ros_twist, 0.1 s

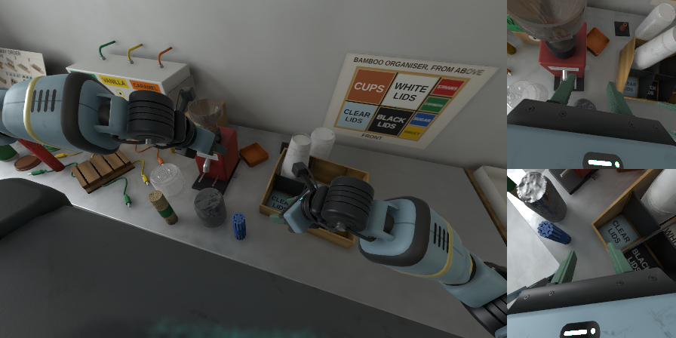R 382 20 145, 28 48 -83, 87 -49 1, 58. L 457 245 246, 60 -11 -79, -17 -99 0, 58. Base. Head 17 49. Camera 122 23 593, 63 19 -75, 29 -96 0

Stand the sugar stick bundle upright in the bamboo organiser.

right_twist: {linear: {x: -0.146, y: 0.164, z: -0.005}, angular: {x: 0.13, y: -0.03, z: -0.31}}
right_gripper: {position: 0.058}
left_twist: {linear: {x: -0.017, y: 0.225, z: -0.052}, angular: {x: -0.01, y: -0.05, z: 0.14}}
left_gripper: {position: 0.058}
cmd_vel: {linear: {x: 0.000, y: 0.000}, angular: {z: 0.00}}
head: {pan: 0.00, tilt: 0.00}
